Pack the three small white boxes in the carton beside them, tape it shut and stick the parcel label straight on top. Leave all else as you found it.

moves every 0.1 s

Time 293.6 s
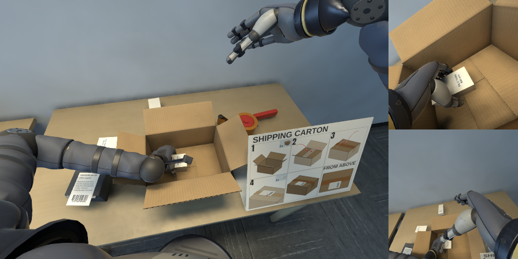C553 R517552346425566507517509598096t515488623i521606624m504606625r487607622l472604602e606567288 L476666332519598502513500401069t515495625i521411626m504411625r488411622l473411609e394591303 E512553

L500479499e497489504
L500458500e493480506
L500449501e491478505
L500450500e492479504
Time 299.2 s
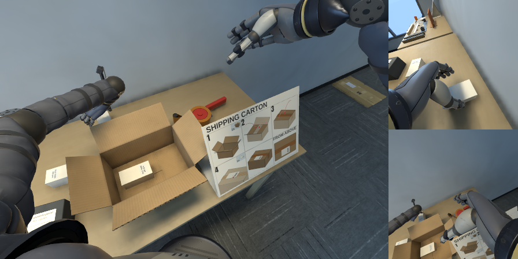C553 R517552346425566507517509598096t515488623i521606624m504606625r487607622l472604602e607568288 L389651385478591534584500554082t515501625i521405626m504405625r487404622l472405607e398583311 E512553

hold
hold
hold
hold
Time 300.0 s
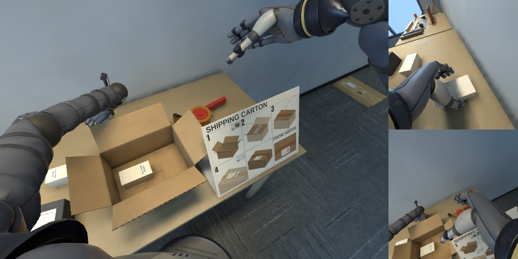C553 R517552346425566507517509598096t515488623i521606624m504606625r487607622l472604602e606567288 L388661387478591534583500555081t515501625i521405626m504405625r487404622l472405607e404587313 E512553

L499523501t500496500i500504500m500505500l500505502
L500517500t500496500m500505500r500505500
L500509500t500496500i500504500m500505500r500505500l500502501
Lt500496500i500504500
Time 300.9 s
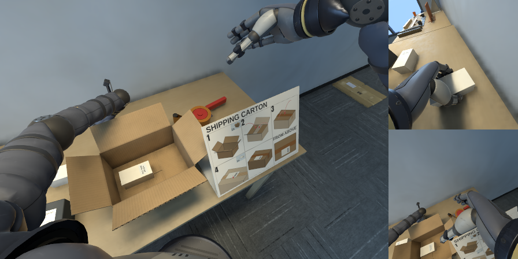C553 R517552346425566507517509598096t515488623i521606624m504606625r487607622l472604602e606567288 L388668387478591534583500555052t516484624i521416626m504417625r488416622l472410609e409591314 E512553

Lt502469492i499519498l500503501
Lt502465489i500526495m500515497r500508500l500504501
Lr500508500l501503501
Lt501464488i500526495m501515497r500505499
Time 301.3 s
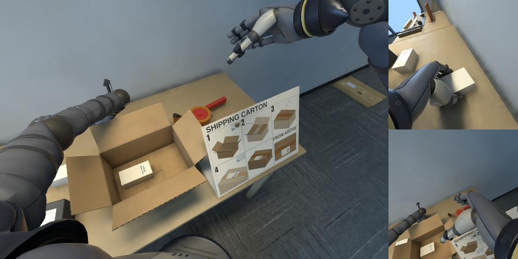C553 R517552346425566507517509598096t515488623i521606624m504606625r487607622l472604602e606568288 L388668387478591534583500555050t517483624i521418625m504419625r487420622l473413610e409591314 E512553

Lt501463488m501514498r500505499
L500497500t501462488m501513498l500499500
L500487500
L500475500
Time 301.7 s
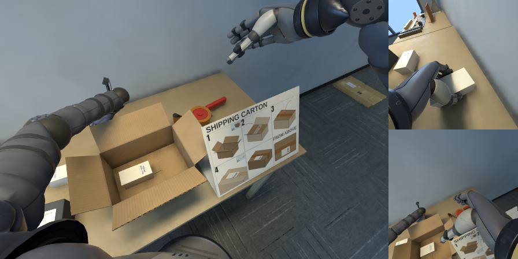C553 R517552346425566507517509598096t515488623i521606624m504606625r487607622l472604602e606567288 L388664387477591534583500555050t517483624i521418625m504420625r487421622l472412610e408590313 E512553

L500468499
L500468499e483483499
L500479500
hold
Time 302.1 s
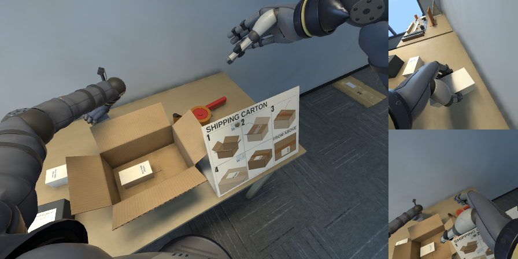C553 R517552346425566507517509598096t515488623i521606624m504606625r487607622l472604602e606567288 L388654387478591534583500555050t517483624i521418625m504420625r487421622l472412610e401584313 E512553

hold
hold
L500499499
R500494499e500495500 L500494499t500462488i500524496e500495500
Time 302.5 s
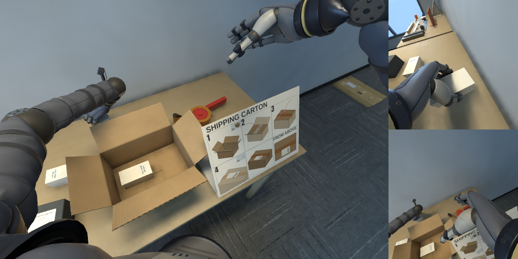C553 R517552346425566507517509598096t515488623i521606624m504606625r487607622l472604602e606568288 L388654387478591534583500555050t517483624i521418625m504420625r487421622l472412610e401584312 E512553

R500486499e500487500 L500486500e500487500
R500480499e500480500 L500479500e500481500
R500479499e500479500 L500478499e500479500
R501482500e500482499 L500482499e501481500
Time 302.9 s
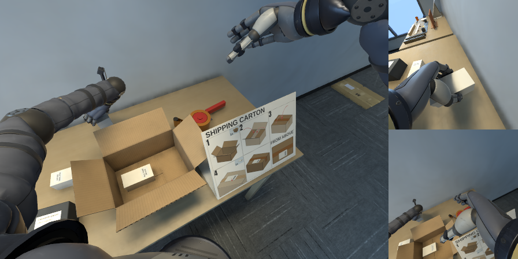C553 R517551346425566507517509598096t515488623i521606624m504606625r487607622l472604602e606568288 L388653387478591534583500555050t517484624i521418625m504420625r487421622l472412610e401585312 E512553

R501490500e501489499 L500489499e501489500
L501496500e500496500
hold
Lt499462488
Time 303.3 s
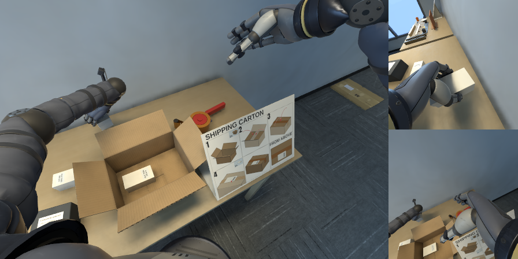C553 R517552346425566507517509598096t515488623i521606624m504606625r487607622l472604602e606568287 L388654387478591534583500555050t517484624i521418625m504420625r487421622l472412610e401584312 E512553

hold
hold
B500500503
B500500513
B500500526
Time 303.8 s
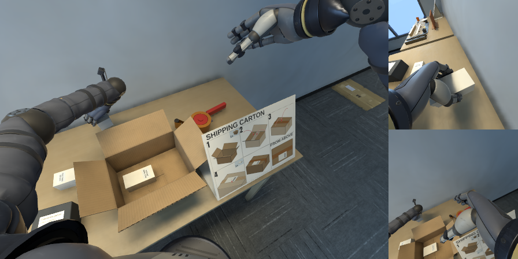C553 R517552346425566507517509598096t515488623i521606624m504606625r487607622l472604602e606568288 L388654387477591534583500555050t516484624i521418625m504420625r487421622l472412609e401584313 E512553

R498500500 L498500499 B500500539
L497500499 B500500550
R497499499 L497500499 B500500559
R498499499 B500500567
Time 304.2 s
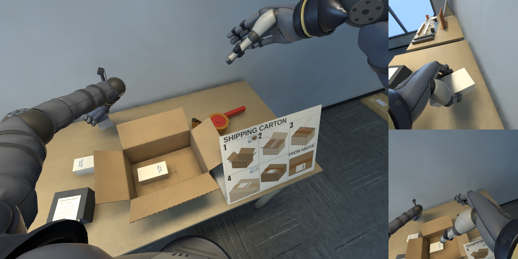C553 R517552346425566507517509598096t515488623i521606624m504606625r487607622l472604602e606567288 L387654387477591534583500555050t516484624i521418625m504420625r487421622l472412609e401584312 E512553

L499499499 B500500573
L499499498500499500500 B500500576
B500500577
B500500577
